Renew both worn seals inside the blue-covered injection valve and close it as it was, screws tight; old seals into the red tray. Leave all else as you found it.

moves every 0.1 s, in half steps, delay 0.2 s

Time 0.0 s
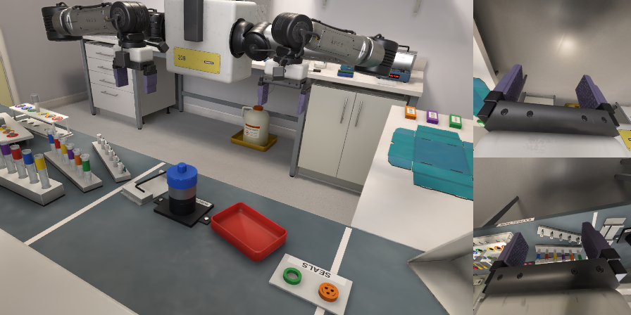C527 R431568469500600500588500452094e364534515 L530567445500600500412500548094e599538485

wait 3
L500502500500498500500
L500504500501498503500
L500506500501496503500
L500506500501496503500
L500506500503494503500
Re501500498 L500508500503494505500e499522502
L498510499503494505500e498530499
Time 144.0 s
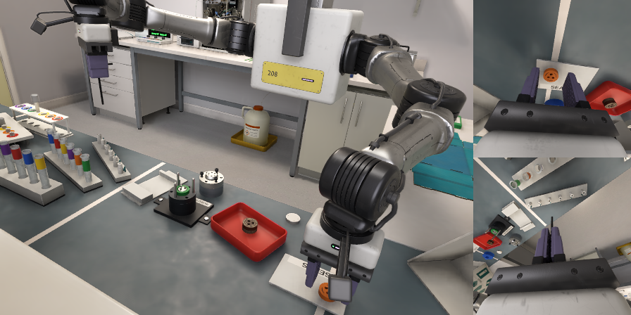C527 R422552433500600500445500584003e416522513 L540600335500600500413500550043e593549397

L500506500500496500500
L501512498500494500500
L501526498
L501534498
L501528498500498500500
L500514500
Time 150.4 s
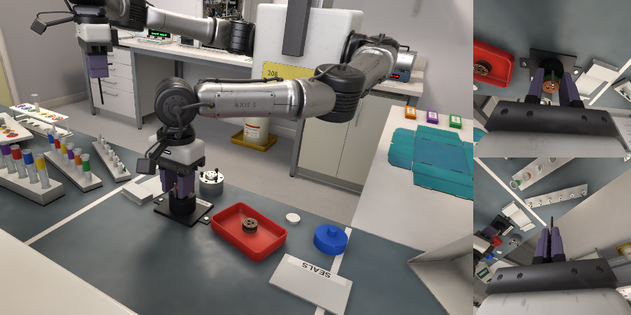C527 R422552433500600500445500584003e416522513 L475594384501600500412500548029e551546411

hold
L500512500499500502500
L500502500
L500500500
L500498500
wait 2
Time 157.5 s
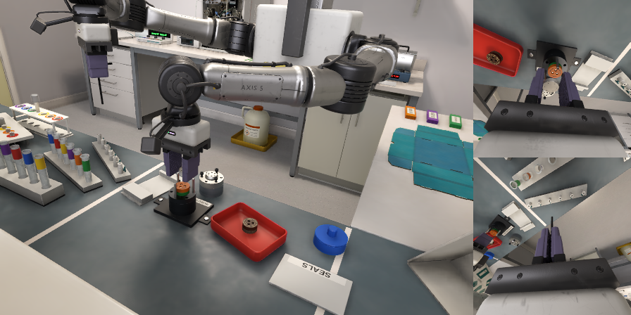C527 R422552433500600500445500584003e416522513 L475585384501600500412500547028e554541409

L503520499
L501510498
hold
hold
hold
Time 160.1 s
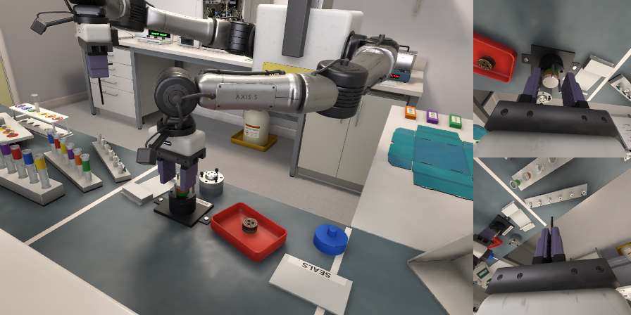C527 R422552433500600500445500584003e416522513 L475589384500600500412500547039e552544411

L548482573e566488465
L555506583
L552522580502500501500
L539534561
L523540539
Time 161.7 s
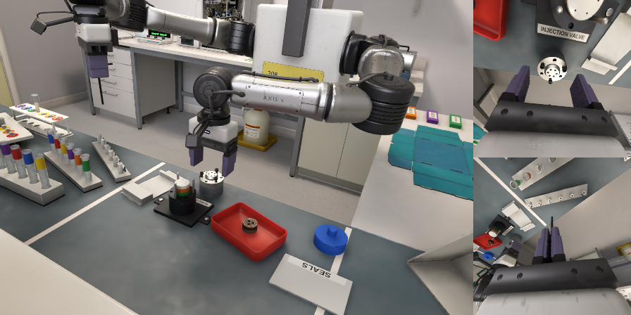C527 R422552433500600500445500584003e416522513 L490594407500600500412500547072e571548402

L500548500
L500538500e501512503
L500524500
L500510500
L500504500
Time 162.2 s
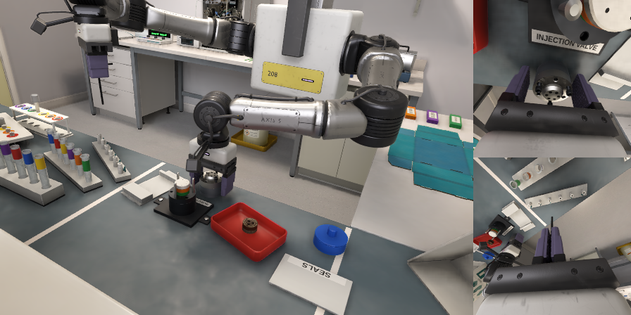C527 R422552433500600500445500584003e416522513 L490607408500600500412500547072e571555403

hold
L500500500500500500460
L500500500500500500460
L500500500500500500460
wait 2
L500500500500500500460
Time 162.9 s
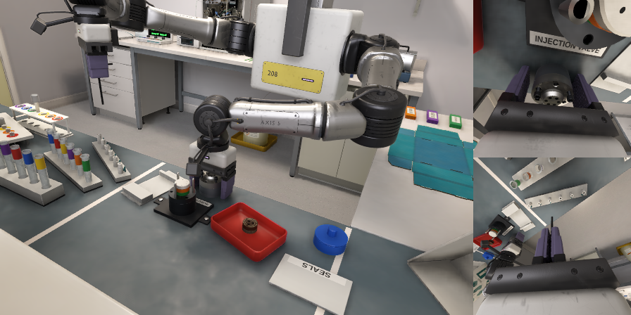C527 R422552433500600500445500584003e416522513 L490608408500600500412500547070e571555403

L500500500500500500460
L500500500500500500490
L500500500500500500490
L500500500500500500490
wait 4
L500486500
L501468498
L496438494
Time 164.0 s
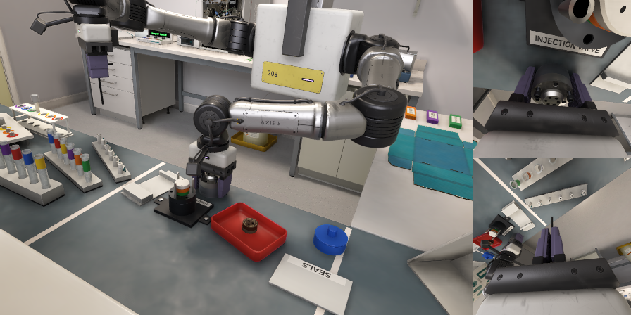C527 R422552433500600500445500584003e416522513 L490608408500600500412500547056e571555403

L492414487
L483402475
L473406460
L462420443
L455438433
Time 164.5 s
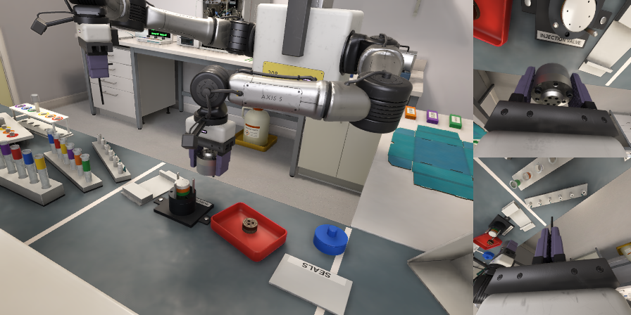C527 R422552433500600500445500584003e416522513 L488590404500600500412500547056e570547402

L455472433e444472524
L461502441498498499500
L475524462
L488530486
L497526495
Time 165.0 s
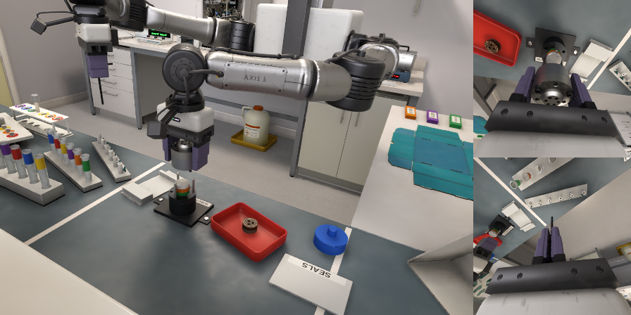C527 R422552433500600500445500584003e416522513 L477581388501600500411500546056e557539407

L499518496
L499508496
hold
hold
hold
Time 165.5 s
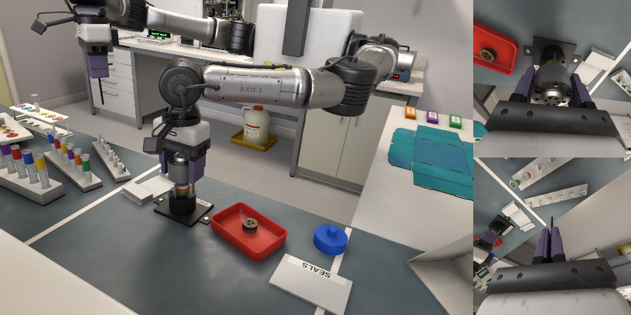C527 R422552433500600500445500584003e416522513 L477586387500600500411500546056e555542409

L500506500
L500514500
L500512500
L500504500
hold
hold
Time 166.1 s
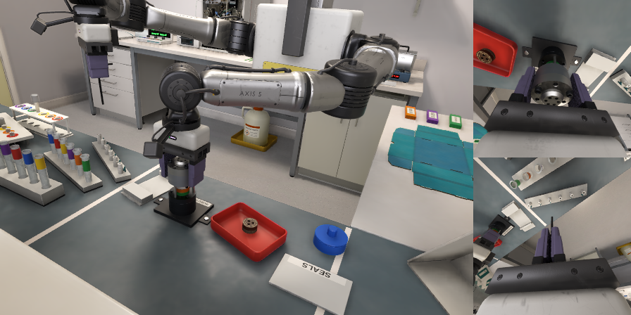C527 R422552433500600500445500584003e416522513 L476589387500600500411500546056e555543409

hold
L500506500
L500514500
L500520500
L500520500
L500522500
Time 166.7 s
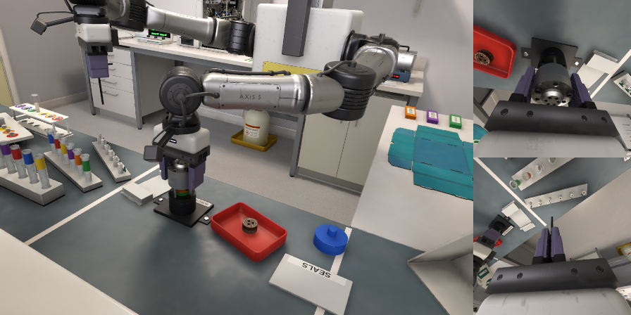C527 R422552433500600500445500584003e416522513 L476591387500600500411500546056e555544409

L500520500
L500512500
L500504500
hold
L500500500500500500500
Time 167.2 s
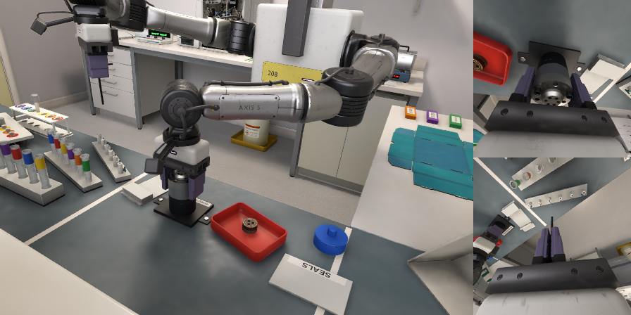C527 R422552433500600500445500584003e416522513 L476596387500600500411500547056e555547409

hold
hold
L500502500500500500511
hold
hold
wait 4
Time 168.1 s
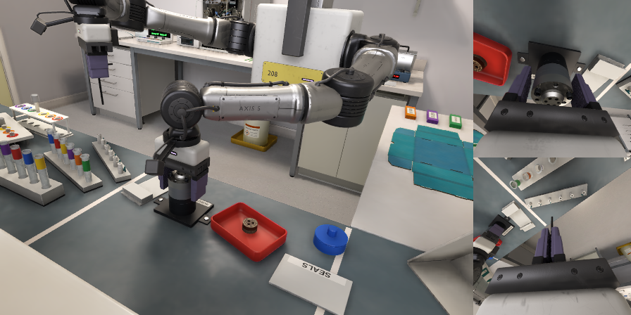C527 R422552433500600500445500584003e416522513 L477596387500600500411500547067e555548409

hold
L500486500
L500468500
L501446498
L501434496500502500460e503458497
L515428486500508500460
L534430473500516500460
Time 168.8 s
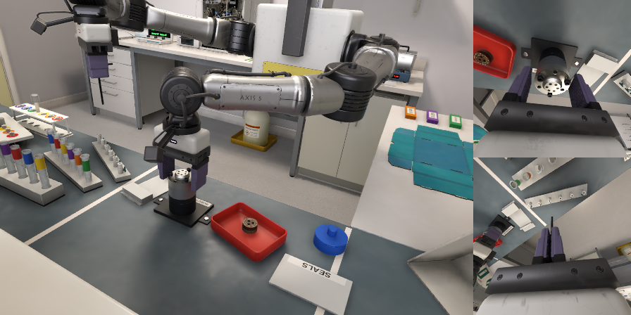C527 R422552433500600500445500584003e416522513 L477588387500600500412500547067e555545409

L559442456500526500500
R503500497 L574454442501536498500
R513502492500498500500 L582466436501540498465
R527502482500494500500 L582468436500540500500
R550504464500490500500 L582474436500538500500e566482479
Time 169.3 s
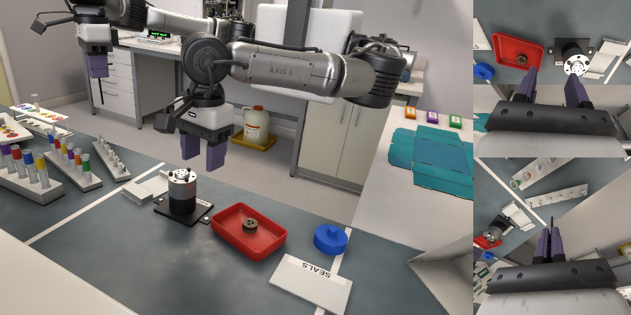C527 R422552433500600500445500584003e416522513 L489573377500600500424500565045e564536404

R570508447500484500500 L583478435500538500500
R583510439500482500500 L583482435500540500500
R588512436500480500500 L580484436500540500500
R590510437500480500500e550496430 L573486444501538498500
R590512437500480500500 L562488453499534497500
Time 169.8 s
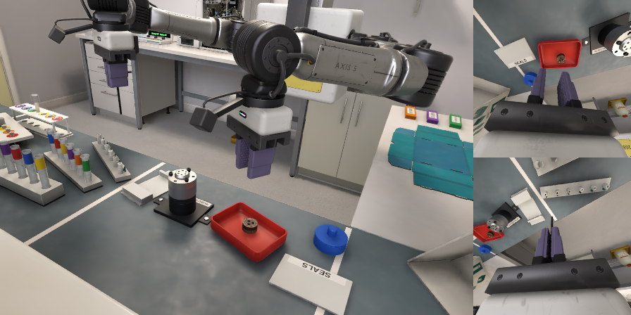C527 R438554421500600500436500577003e422522502 L511567360499600500452500588024e581533399

R588512436498480499500 L543492466498522499500e526490498
R588516436500482500500 L526494479500510500500
R588518436500482500500 L512498489
R586520438500480500500 L503500497
R579522446498482499500e566506448
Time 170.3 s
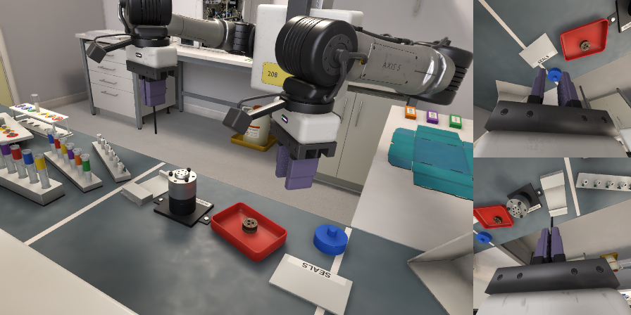C527 R462557404500600501423500564003e436523483 L523564350500600500471500596024e589531397

R567524457497486501500
R543522472497492501500
R518522483500496500500
R502512492
R501504498
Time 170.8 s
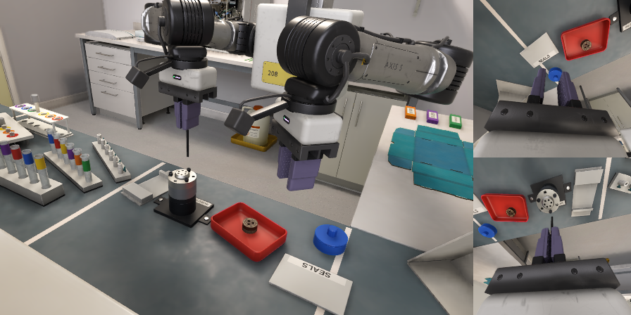C527 R478563393500600500416500554003e452525470 L524565350500600500471500596024e589531397

hold
hold
R500506500
R500512500
R499516502
R499518502
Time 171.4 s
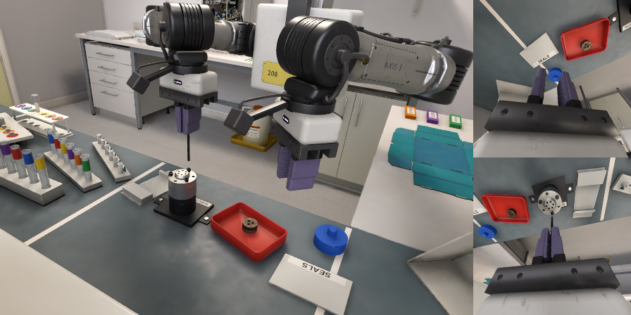C527 R479565392500600500415500553003e453527470 L523565350500600500471500596024e589531397

R500516500
R501514498
R501510498
R500510500
hold
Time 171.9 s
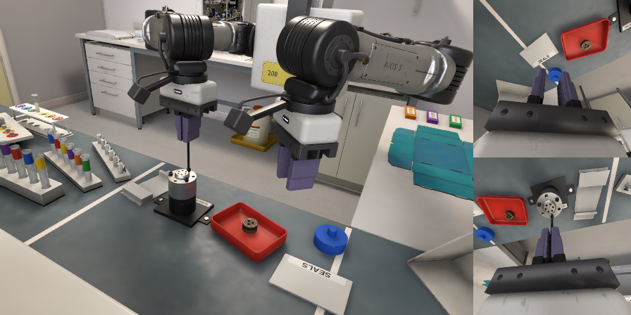C527 R479569392500600500415500553003e453529470 L523565350500600500471500596024e589531397

hold
hold
R500500500500522500500
R500500500500550500500
R500500500500578500500e499494502
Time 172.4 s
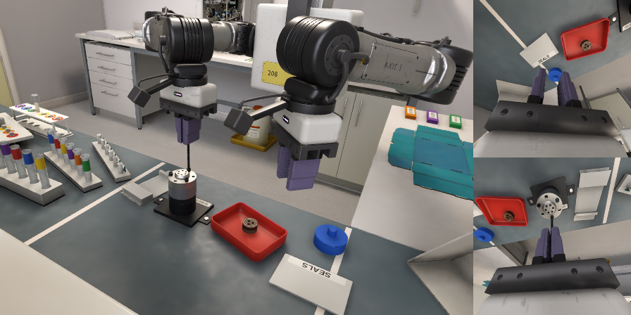C527 R479570392500600500416500554003e453530470 L523565350500600500471500596024e589531397

R500500500500596500500
R500500500500606500500
R500500500500608500500e499494502
R500500500500608500500
R500500500500606500500
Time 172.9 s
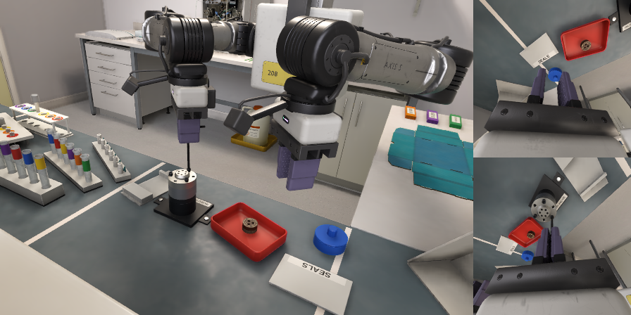C527 R479570392500600500480500598003e453529470 L523565350500600500471500596024e589530397

R500500500502606501500e504494499
R500500500500608500500
R500500500500608500500
R500500500500608500500e503494499
R498500499501608498500
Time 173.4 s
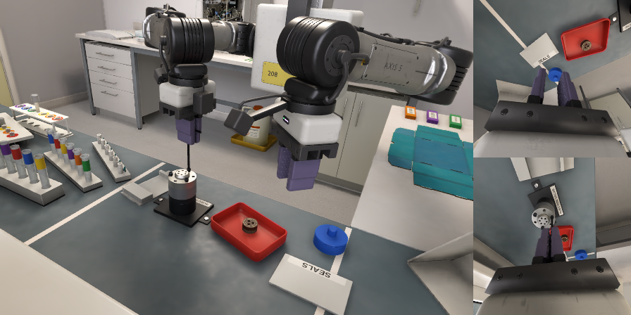C527 R479570392500600500569500572003e453528470 L524565350500600500471500596024e589531397

R498500499500608500500
R500500500500608500500e499494502
R500500500500608500500
R500500500500606500500 L500500500
R500500500500606500500e499496502
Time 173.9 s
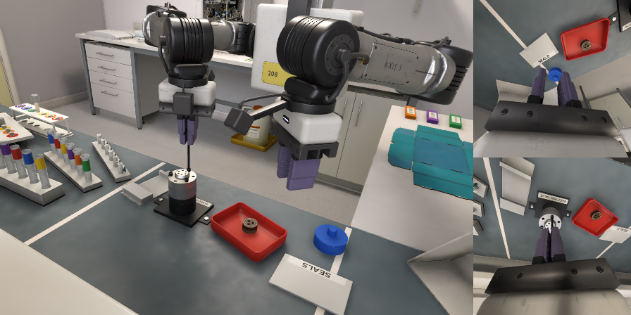C527 R479570392500600500598500483003e453527470 L523564350500600500471500596024e589531397

R500500500500608500500
R500500500500608500500e501488503
R500500500500608500500
R500500500500606500500
R500500500500608500500
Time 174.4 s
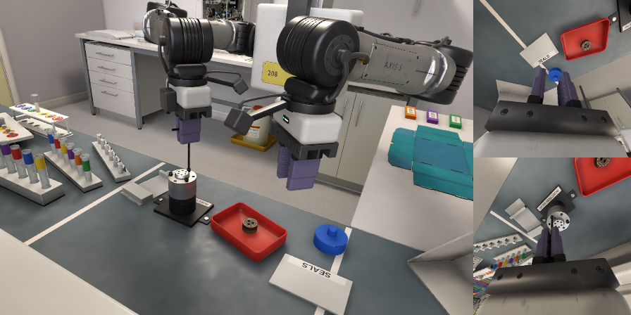C527 R479570392500600500541500409003e453525470 L523565350500600500471500596024e589531397

R500500500500608500500e499494504
R500500500500608500500
R500500500500604500500e502488501
R500500500500588500500
R500500500500564500500
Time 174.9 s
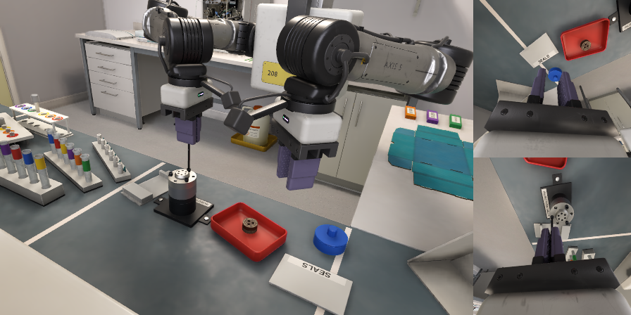C527 R479570392500600500448500415003e453524470 L523564350500600500471500596024e589530397

R500496500499524502500
R500494500500490500500
R502492501500482500500
R502494501500488500500
R502494501500474500500
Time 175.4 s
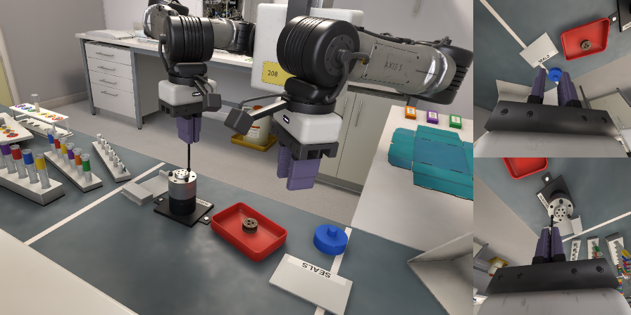C527 R479569392500600500425500434003e454523470 L524564350500600500471500596024e589530397

R502498501500450500500
R500500500500422500500e500502500
R500500500500402500500
R500500500500392500500
R500500500500392500500e497508501
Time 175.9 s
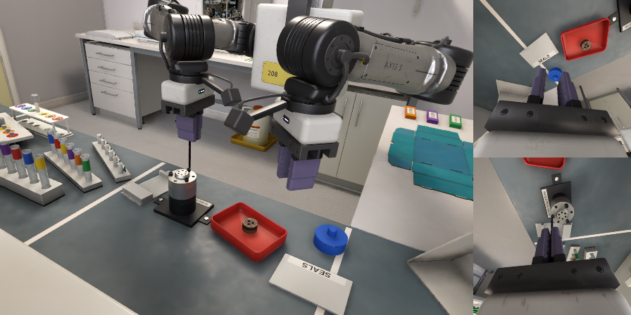C527 R479568392500600500452500412003e454523470 L524565350500600500471500596024e589531397

R500500500500390500500
R500500500500390500500
R500502500500390500500e500504500
R500500500500390500500
R500500500500390500500
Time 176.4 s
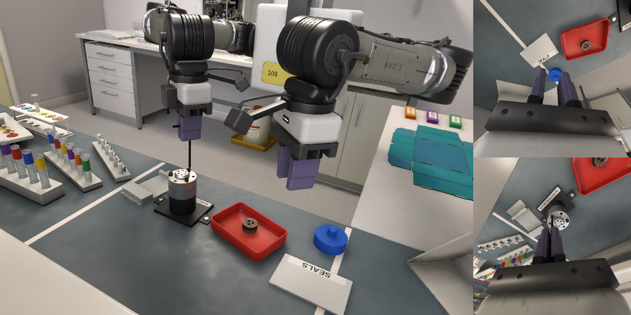C527 R479568392500600500555500417003e453525470 L523564350500600500471500596024e589530397

R500500500500390500500e501502498
R500500500499390502500
R500498500499390502500
R500500500500390500500
R500500500500390500500e501500498
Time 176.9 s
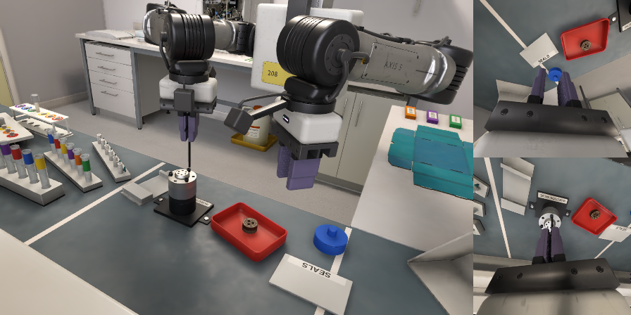C527 R479568392500600500600500501003e453526470 L523564350500600500471500596024e589530397

R498502499500390500500
R500500500500390500500
R500500500500390500500
R500500500500390500500e500500500
R500500500500390500500
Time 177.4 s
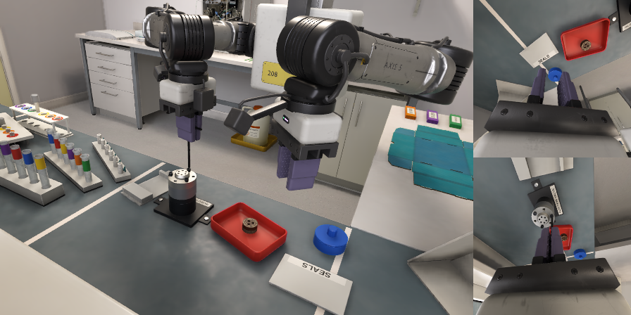C527 R479568392500600500553500585003e453527470 L523564350500600500471500596024e589531397

R500498500500388500500
R500500500500388500500
R500500500500390500500e499500502
R500500500500390500500
R500500500498392499500
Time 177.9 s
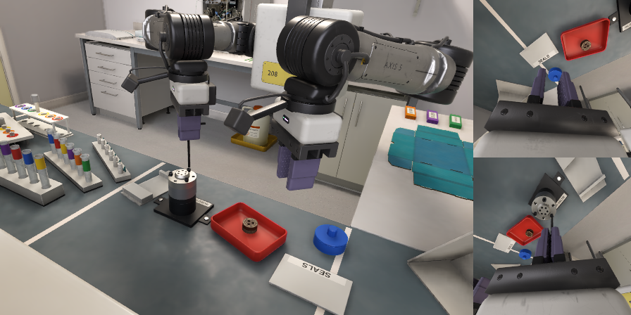C527 R479568392500600500457500590003e453529470 L523564350500600500471500596024e589530397

R500500500498410499500
R500500500500432500500
R500502500500462500500e500496500
R498504499500486500500
R498506499
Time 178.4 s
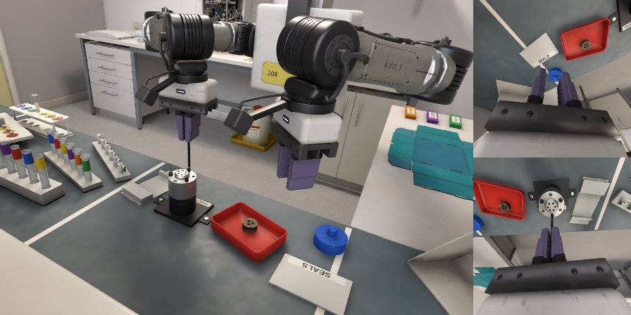C527 R479568392500600500406500533003e453530470 L523564350500600500471500596024e589531397

R498510499
hold
R500504500
hold
hold
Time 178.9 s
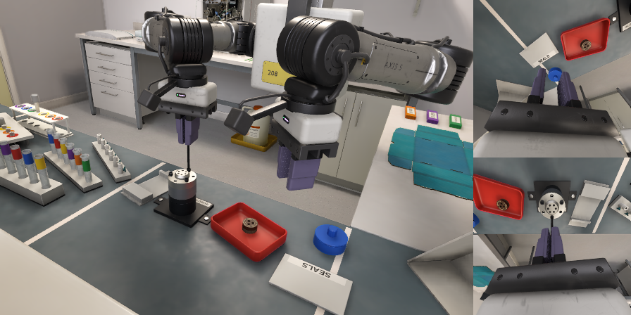C527 R479570392500600500405500531003e453530470 L524564350500600500471500596024e589530397

R500500500500524500500
R500500500500552500500
R500500500500582500500
R500500500500600500500e499494502
R500500500500610500500
R500500500500612500500
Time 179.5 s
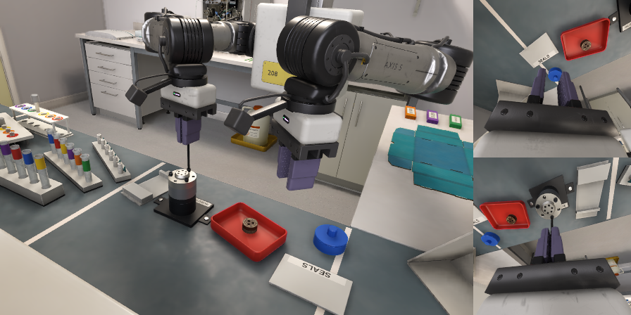C527 R479570392500600500427500568003e453530470 L524564350500600500471500596024e589530397

R500500500502612501500e505494497
R500500500502612501500
R500500500500614500500
R500500500500614500500
R500500500500612500500e499494502
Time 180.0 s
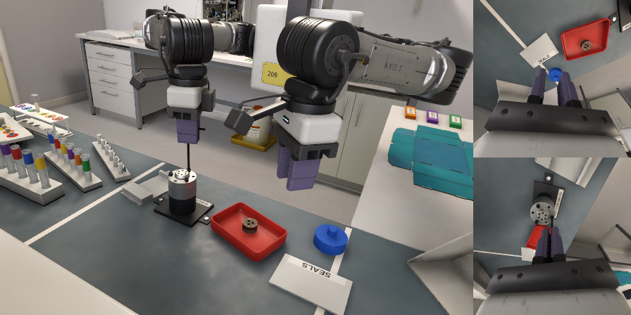C527 R479570392500600500519500598003e453529470 L524564350500600500471500596024e589531397

R500500500500612500500
R500500500500612500500
R500500500500614500500e503494499
R500500500500612500500
R500500500500612500500
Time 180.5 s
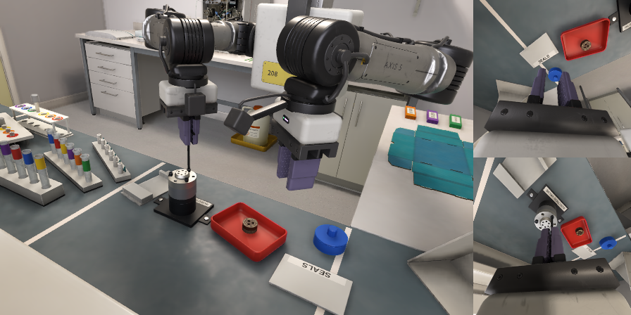C527 R479570392500600500594500535003e453528470 L524565350500600500471500596024e589530397

R500500500500614500500e499494504
R500500500500614500500
R500500500500614500500e502490501
R500500500500612500500
R499500502500612500500
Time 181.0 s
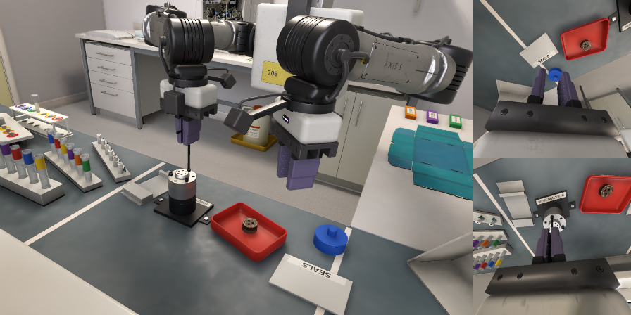C527 R479570392500600500578500438003e453527470 L523564350500600500471500596024e589530397

R499500502500612500500e499492502
R500500500500614500500
R500500500500614500500
R500500500500614500500e499494504
R500500500500610500500
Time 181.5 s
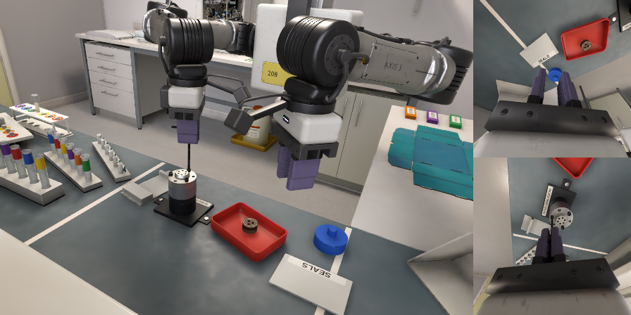C527 R479570392500600500488500401003e453525470 L523564350500600500471500596024e589531397

R500500500500592500500
R500500500500568500500e502492501
R500498500500526500500
R500494500500490500500
R500492500500482500500
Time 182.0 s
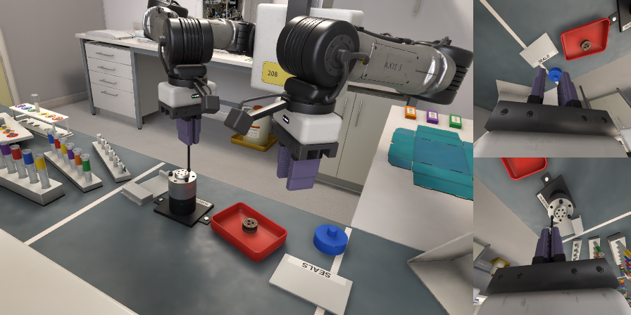C527 R479570392500600500421500439003e453524470 L524565350500600500471500596024e589531397

R500492500500488500500
R500494500500474500500
R500498500500450500500
R500500500500422500500
R500500500500402500500e500502500
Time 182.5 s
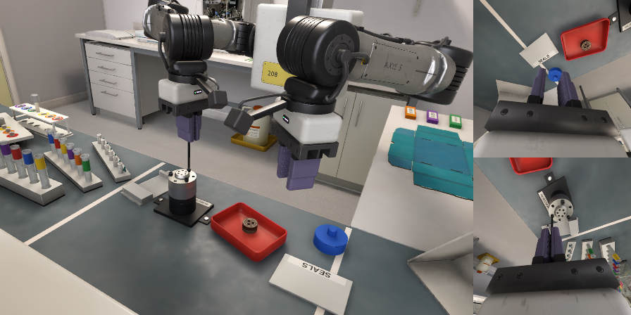C527 R479568392500600500435500424003e454523470 L523564350500600500471500596024e589531397

R500500500500394500500
R500500500500390500500
R500500500500390500500
R500502500500390500500e500502500
R500500500500390500500
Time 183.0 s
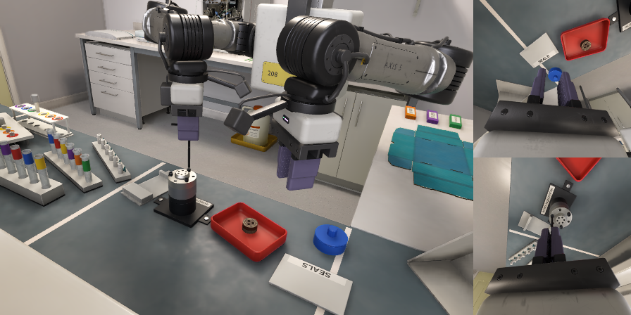C527 R479568392500600500519500402003e453525470 L523564350500600500471500596024e589531397

R500498500500390500500
R500500500500390500500
R500502500500390500500e500502500
R500500500500390500500
R500500500500390500500
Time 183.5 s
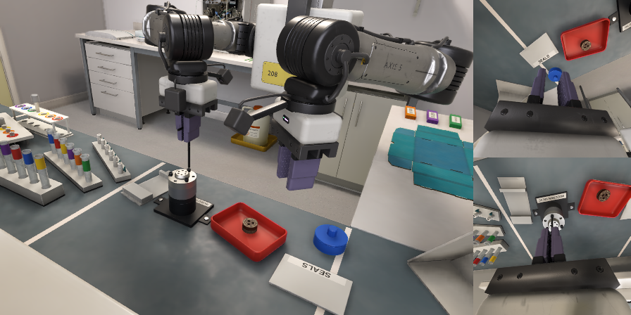C527 R479568392500600500593500463003e453526470 L523564350500600500471500596024e589531397

R500500500500390500500
R500500500500390500500e500502500
R500500500500390500500
R500500500498390499500
R500500500500390500500e500502500
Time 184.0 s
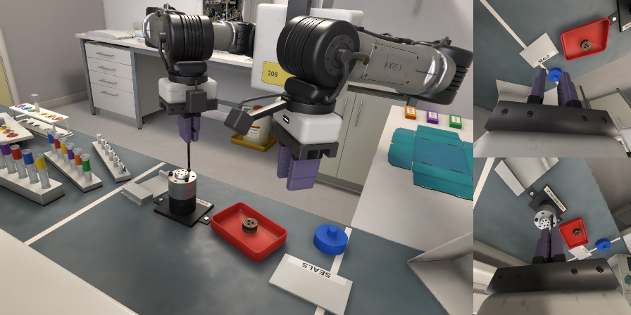C527 R479568392500600500582500558003e453528470 L524565350500600500471500596024e589531397

R500500500500390500500
R500500500500390500500
R500500500498390499500e498498499
R500498500498390499500
R500498500499390502500
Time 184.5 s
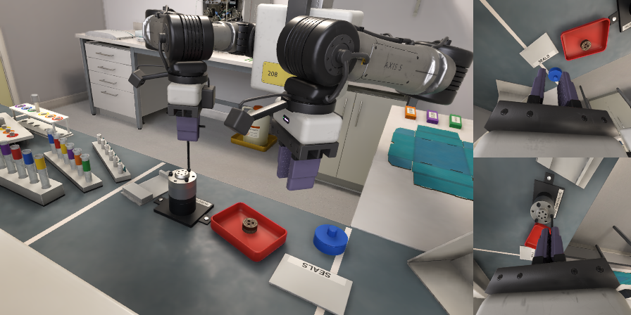C527 R479569392500600500496500600003e453529470 L524564350500600500471500596024e589531397

R500502500499390502500
R501500498500392500500
R500500500500408500500e501498498
R500500500500432500500
R500502500500462500500
